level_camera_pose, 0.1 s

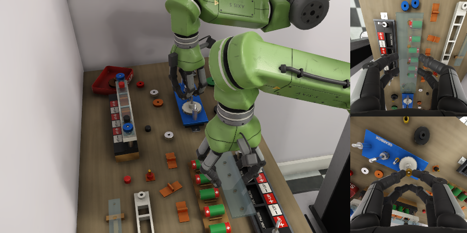R 14 579 763, 0 100 0, 62 0 -79, 10, tips 19 -12 146, 18 14 146, -18 6 146, -18 -5 146. L 87 533 440, 0 100 1, -99 1 -17, 38, tips 18 27 146, 18 -28 147, -18 -27 146, -18 27 146. Base. Camera 683, -2 66 75, 100 3 0
R504645441500600500562500421010t500500500i500500500m500500500r500500500 L522633360500600501401501483038t500500500i500500500m500500500r500500500 B500500500

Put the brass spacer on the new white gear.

R503645441500600500562500421000t500509496i500487495m500488495r500512495 L522633360500600501401501483023t500485495i500519495m500519495r500480494
